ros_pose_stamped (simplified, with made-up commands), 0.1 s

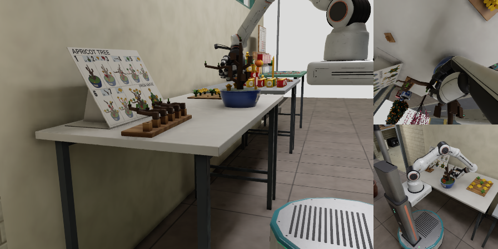R 573 -111 918, -1 100 0, -8 0 -100, 9, tips 22 50 177, 34 81 178, 8 79 177, -14 61 80, -31 59 72. Base. Camera 128 1374 945, 39 -90 -19, -92 -39 -2
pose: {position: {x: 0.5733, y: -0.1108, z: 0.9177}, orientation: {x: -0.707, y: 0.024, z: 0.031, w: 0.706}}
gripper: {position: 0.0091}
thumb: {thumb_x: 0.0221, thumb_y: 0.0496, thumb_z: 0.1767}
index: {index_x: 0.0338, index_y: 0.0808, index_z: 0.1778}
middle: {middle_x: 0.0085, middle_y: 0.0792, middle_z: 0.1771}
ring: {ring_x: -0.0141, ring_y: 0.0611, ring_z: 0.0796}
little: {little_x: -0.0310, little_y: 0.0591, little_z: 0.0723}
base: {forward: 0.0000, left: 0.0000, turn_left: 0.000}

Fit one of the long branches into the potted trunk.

pose: {position: {x: 0.5725, y: -0.1110, z: 0.9169}, orientation: {x: -0.707, y: 0.024, z: 0.031, w: 0.706}}
gripper: {position: 0.0107}
thumb: {thumb_x: 0.0222, thumb_y: 0.0494, thumb_z: 0.1763}
index: {index_x: 0.0338, index_y: 0.0817, index_z: 0.1776}
middle: {middle_x: 0.0085, middle_y: 0.0812, middle_z: 0.1770}
ring: {ring_x: -0.0143, ring_y: 0.0615, ring_z: 0.0793}
little: {little_x: -0.0304, little_y: 0.0591, little_z: 0.0723}
